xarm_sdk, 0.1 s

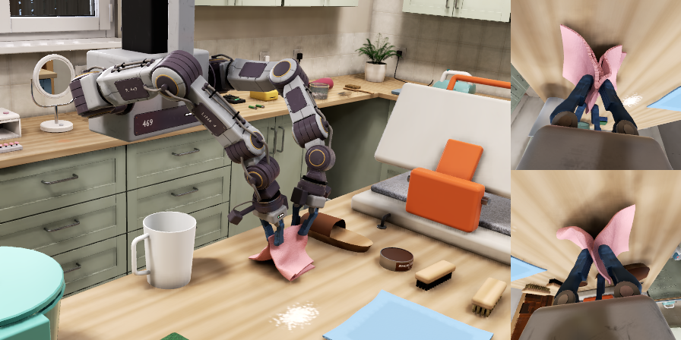R 458 -48 88, 7 29 -96, -98 22 0, 9. L 472 37 88, -6 -29 -96, 98 -22 1, 9. Base. Camera 1154 -1129 671, -55 78 -31, 80 59 6
right.set_servo_cartesian([457.6, -48.1, 87.7, -179.8, 17.2, -102.6])
right.set_gripper_position(101)
left.set_servo_cartesian([472.0, 37.0, 88.0, 179.6, 17.0, 77.1])
left.set_gripper_position(101)
base.move(0.0, 0.0, 0.0)

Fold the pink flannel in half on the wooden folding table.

right.set_servo_cartesian([486.2, -54.8, 128.5, -180.0, 17.1, -102.7])
right.set_gripper_position(57)
left.set_servo_cartesian([501.5, 31.1, 127.8, 179.8, 17.0, 77.3])
left.set_gripper_position(49)
base.move(0.1, -0.2, 0.0)
